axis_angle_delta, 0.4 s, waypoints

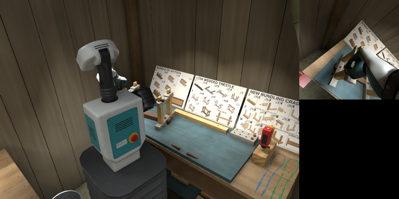R 606 -396 257, 1 -3 -100, 31 -95 3, 1, tips 16 34 124, 17 56 126, 7 45 62, -10 43 56, -22 42 51. Base. Camera -743 345 960, 71 -53 -47, -62 -78 -7

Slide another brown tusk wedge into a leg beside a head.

position: -0.5 -0.2 -0.1; rotation: 0.12 0.98 0.16 0.1; gripper: 0.0; thumb: 0.2 1.5 -0.5; index: 0.1 -1.4 -0.5; middle: 0.0 0.0 0.0; ring: 0.0 0.0 0.0; little: 0.0 0.0 0.0
base: 0.0 0.0 0.0
